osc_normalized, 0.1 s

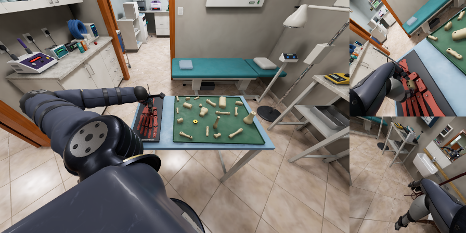R 384 -492 285, 0 0 -100, 99 -17 0, 96, tips 15 -12 123, 21 106 124, 4 106 125, -13 107 122, -28 104 102. L 330 581 68, 0 1 -100, -60 -80 -1, 12, tips 15 -29 124, 15 -68 125, 6 -44 66, -10 -40 60, -20 -39 56. Base. Head 51 48. Camera 100 61 591, 43 52 -74, 77 -63 0

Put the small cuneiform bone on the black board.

[0.000, 0.000, 0.000, 0.000, 0.000, 0.000, -1.00, 0.000, 0.000, 0.000, 0.000, 0.000, 0.000, 0.000, 0.000, 0.000, 0.000, 0.000, 0.000, 0.000, 0.000, 0.000, 0.000, 0.000, -0.004, 0.000, 0.000, 0.000, 1.00, -0.006, 0.019, 0.005, -0.003, -0.016, 0.005, 0.000, 0.000, 0.000, 0.000, 0.000, 0.000, 0.000, 0.000, 0.000, 0.000, 0.000, 0.000, 0.000, 0.000]
